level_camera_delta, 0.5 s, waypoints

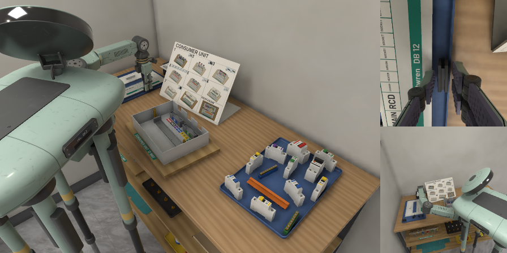R -274 784 1347, 0 100 0, 66 0 -75, 24. Base. Camera 829, -2 63 78, 100 4 0

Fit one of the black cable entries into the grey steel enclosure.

R500504500500499500488 B500500500
